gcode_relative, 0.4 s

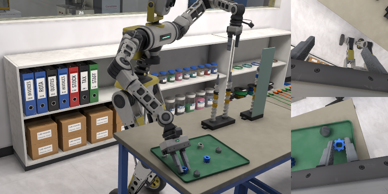R 548 -544 22, 62 -26 -74, -39 -92 0, 25. L 378 317 333, 0 0 -100, 0 -100 0, 110. Base. Camera 1030 -1572 741, -51 78 -36, 83 56 4

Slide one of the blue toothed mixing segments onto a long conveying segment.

T1 G91 G1 X-0.6 Y0.6 Z10.2 A0.0 B0.0 C0.0 S0.2
